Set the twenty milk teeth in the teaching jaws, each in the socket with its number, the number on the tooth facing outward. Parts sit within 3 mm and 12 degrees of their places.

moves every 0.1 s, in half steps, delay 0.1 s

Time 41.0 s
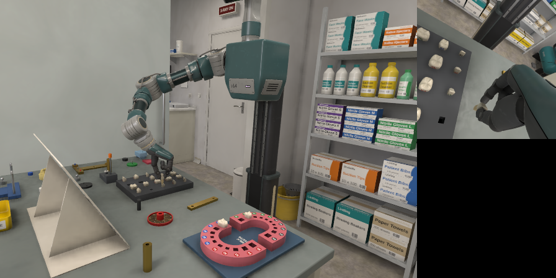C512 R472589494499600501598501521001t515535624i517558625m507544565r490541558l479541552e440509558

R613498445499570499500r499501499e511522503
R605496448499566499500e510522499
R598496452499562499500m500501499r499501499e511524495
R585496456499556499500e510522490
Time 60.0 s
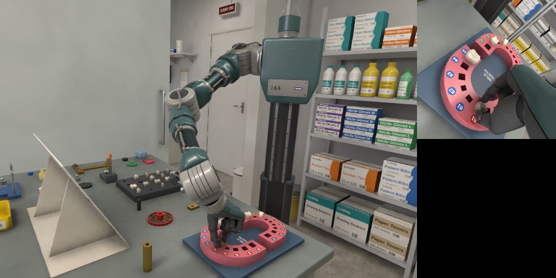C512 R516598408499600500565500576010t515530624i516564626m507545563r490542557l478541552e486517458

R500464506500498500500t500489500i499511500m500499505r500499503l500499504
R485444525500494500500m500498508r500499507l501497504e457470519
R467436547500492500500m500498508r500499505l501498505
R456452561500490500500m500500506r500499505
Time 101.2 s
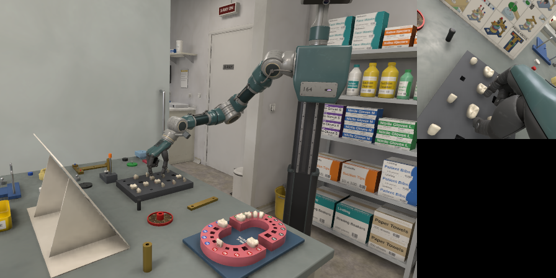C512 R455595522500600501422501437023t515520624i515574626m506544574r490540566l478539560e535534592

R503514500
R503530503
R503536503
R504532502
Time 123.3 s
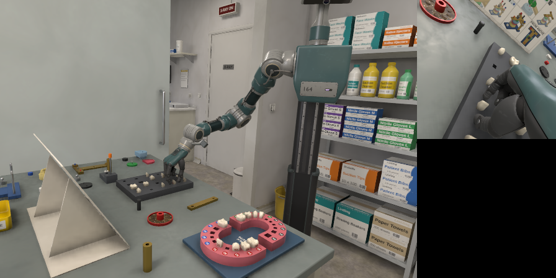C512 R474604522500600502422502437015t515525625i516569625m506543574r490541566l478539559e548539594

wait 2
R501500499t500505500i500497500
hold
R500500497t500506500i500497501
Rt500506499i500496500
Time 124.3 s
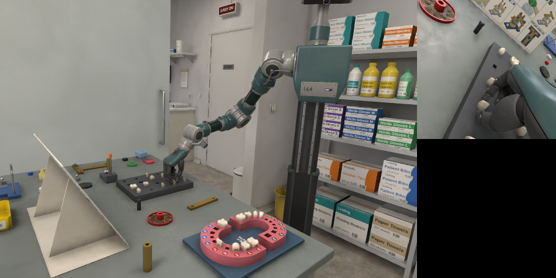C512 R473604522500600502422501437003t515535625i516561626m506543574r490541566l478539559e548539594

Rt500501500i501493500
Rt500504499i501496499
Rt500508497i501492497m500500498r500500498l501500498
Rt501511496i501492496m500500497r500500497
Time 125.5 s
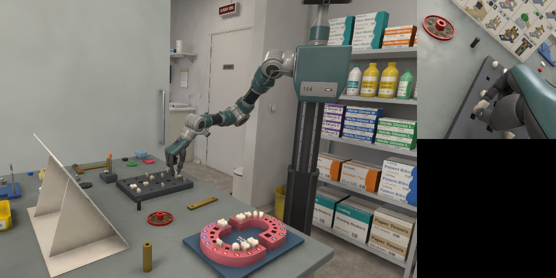C512 R479590509500600502425501434000t515536625i516559626m506544567r490541559l479540554e545540591

R555494369500480500500m500500497r500501498l500501498
R556496370500478500500
R556494373500478500500m500501497r500501499l500501498
R558494372499478501500
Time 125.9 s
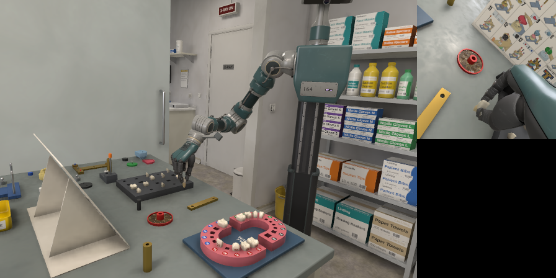C512 R490590481500600502436502424001t515536625i516559626m506544564r490542557l478542552e539546575

R558492372497480500500
R558492372499480499500
R556490373499478499500
R555488374499478501500
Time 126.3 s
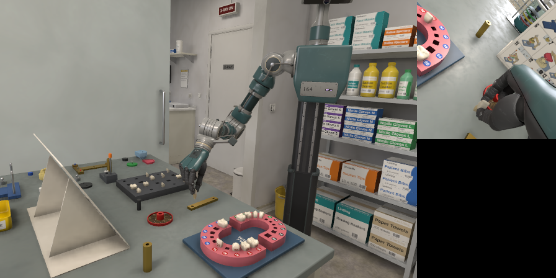C512 R500589457500600502446501416001t515536625i516559626m506545563r490542556l478542551e536550553

R556486373497480500500
R558486372497482500500
R556486373497482500500
R558486374497482500500
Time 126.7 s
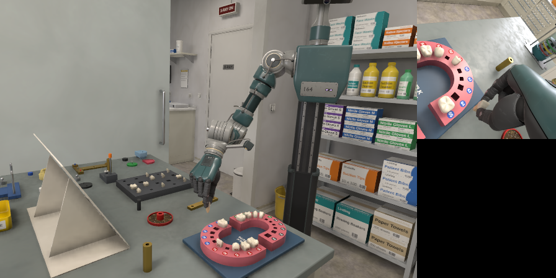C512 R512586427500600501461501408001t515536625i516559626m506545563r490542556l478542551e537550529

R551488388497488500500
R542494408500494500500
R527506441
R515516475
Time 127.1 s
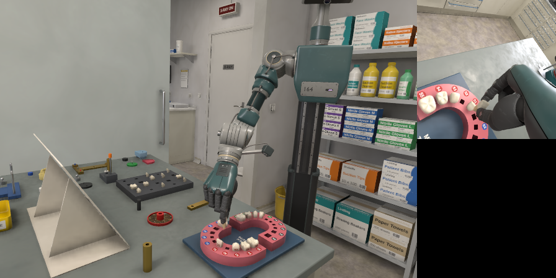C512 R520585408500600501467501406001t515536625i516559626m506545563r490542556l478542551e541545511

R504520499
hold
hold
hold
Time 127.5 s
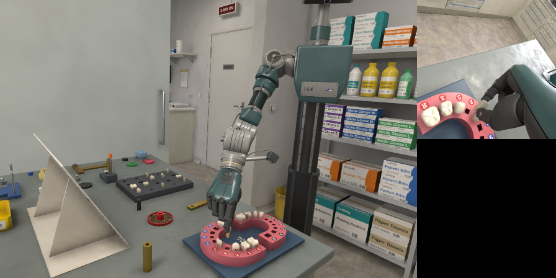C512 R521588406500600501466500406001t515536625i516559626m506545563r490542556l478542551e542546511

hold
R504510499
R504520499
R504530499
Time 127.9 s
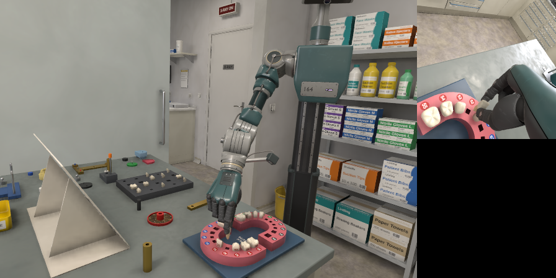C512 R521591406500600501466500406001t515536625i516559626m506545563r490542556l478542551e542546510

R503532500
R503532500
R503528503
R503524503
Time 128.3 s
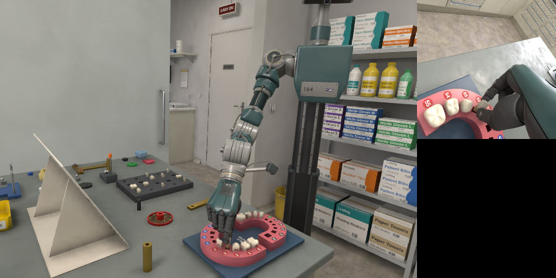C512 R521597406500600501466501406001t515536625i516559626m506545563r490542556l478542551e543546510

R503520503
R501512501
R501508501
hold
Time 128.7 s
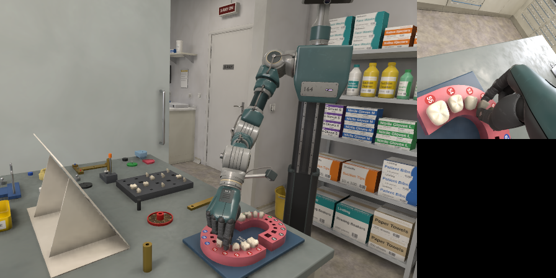C512 R521600406500600501467501406001t515536625i516559626m506545563r490542556l478542551e544547510

hold
R504498502
hold
Rt501507498i501492498
Rt500502499i500497499
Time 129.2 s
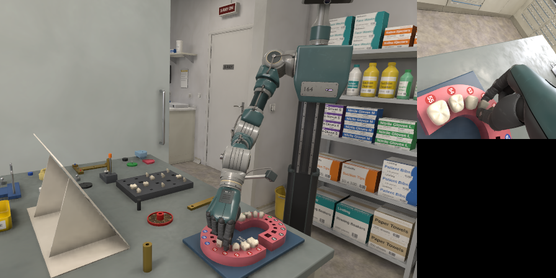C512 R521600406500600501466500406001t515536625i516560626m506545563r490542556l478542551e544547510

R501496501t500499500i500501500
Rt500499500i500501500
Rt500498500i500502500
R503496500t500498500i500502500
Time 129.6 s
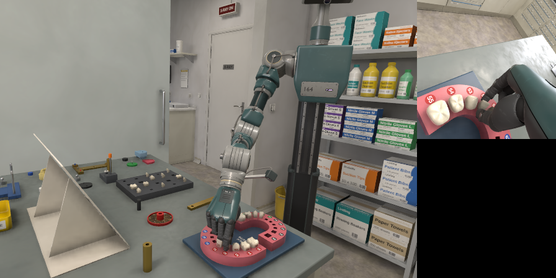C512 R521600406500600501466501406003t515534625i515561626m506545563r490542556l478542551e544547510

R503492500t500494500i499505500m500500502r500499501l500499501
R504478502t500491499i499508499r500499504
R501462507i499506499m500499507l501498505
R489448532t500496500m500499504r500499507l500499504
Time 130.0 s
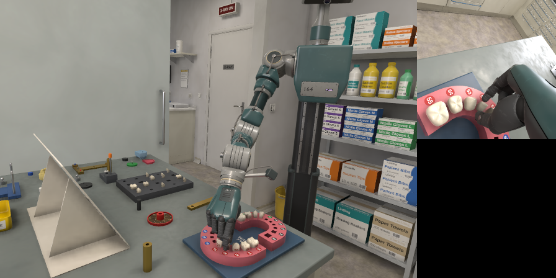C512 R522597406500600501466500406013t515528624i515567626m506545565r490541559l478541552e543547511

R474440563500502500500m500499507l501498506
R459454596501504501500i500499500m500500505r500499505
R450474619500506500500m500500505l501499504
R445490629500508500500l500500502
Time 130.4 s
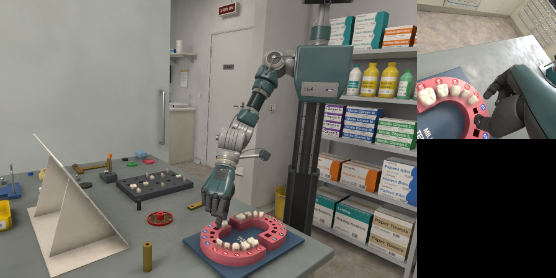C512 R513587424499600500464500407016t515525625i515569625m507543573r490540566l479539558e537549527

R444494630500510500500
R444498627500512500500
R444500627501512499500
R444502627501512499500
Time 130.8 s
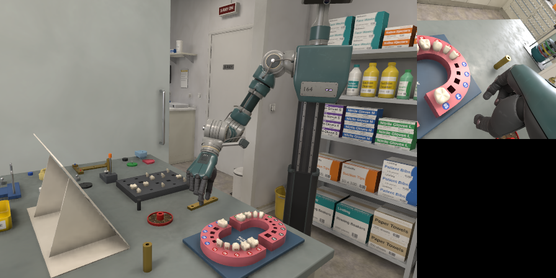C512 R503586447499600500457499410015t515525625i515568625m507543574r490540566l479539559e532549552

R444502627501514501500e498480606
R444502627501514501500e507476603
R444502627500514500500
R442504626500516500500
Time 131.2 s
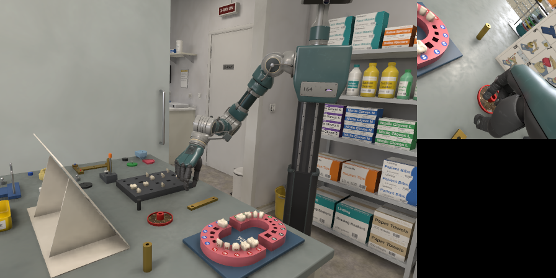C512 R490587474500600500449500414015t515525625i515568625m507543574r490540566l479539559e533543574

R442506626500516500500
R442506626500516500500
R441506627501518501500
R440508626501520501500
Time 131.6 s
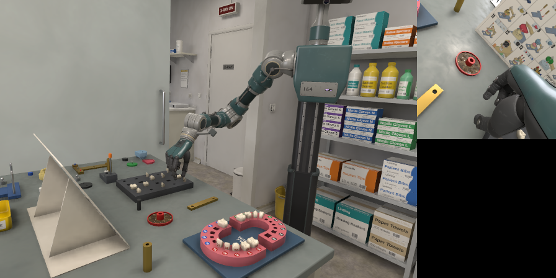C512 R476588504500600499437499422015t515525625i515568625m507543574r490540566l479539559e538536591

R441510624500520500500
R441510624500520500500
R443512620500520500500
R452514600500518500500
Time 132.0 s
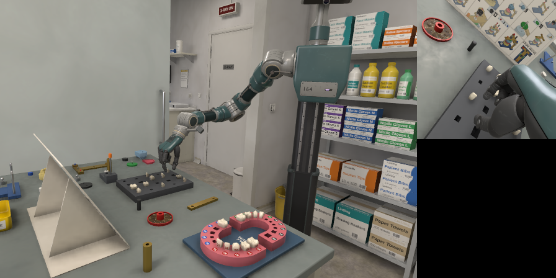C512 R465590527500600499428499431015t515525625i515568625m507543574r490540566l479539559e542530601

R465518574501516501500
R482524539
R495526513
R500516497
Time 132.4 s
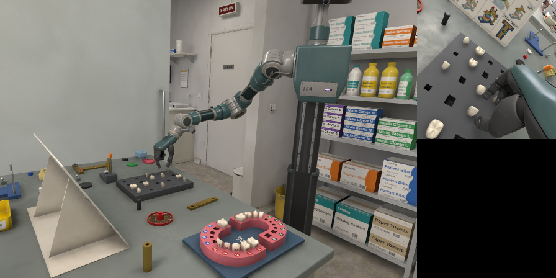C512 R459594541499600499422499437015t515525625i515568625m507543574r490540566l479539559e543529603

hold
hold
hold
R501514499501500499500
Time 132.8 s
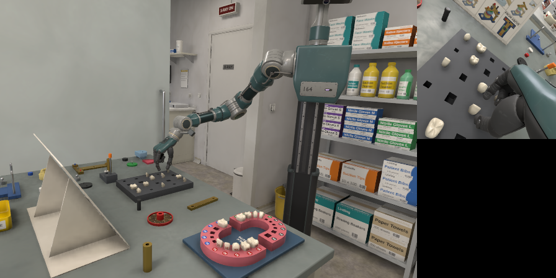C512 R459596541499600500422499437015t515525625i515568625m507543574r490540566l479539559e543530602

R501528499503502497500
R500534497503502497500
R501530499503500497500
R501522499
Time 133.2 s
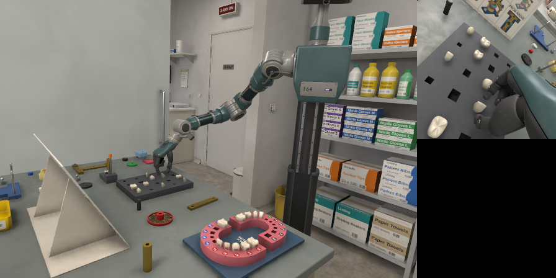C512 R459603541502600502422502438015t515525625i515568625m507543574r490540566l479539559e542531600

R501514499
hold
R503502500
hold
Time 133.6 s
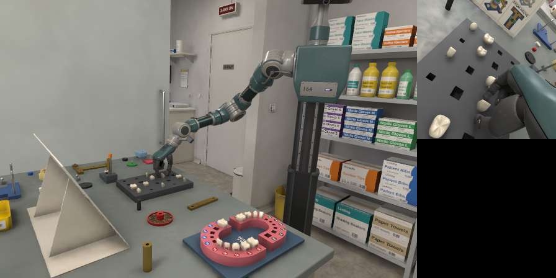C512 R459604541501600502422502438015t515525625i515568625m507543574r490540566l479539559e542532599

hold
Rt500506500i500495500
hold
Rt500506500i500495500
Rt500506500i501494500
Rt500505500i501494500
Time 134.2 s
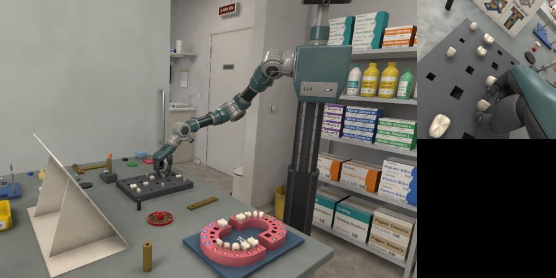C512 R459604541501600502422502438007t515532625i515564626m507543574r490540566l479539559e542532599

Rt500506500i501494500
Rt500506500i501494500
Rt501504498i501495498
Rt501508497i501491497m500500498r500501498l500501498
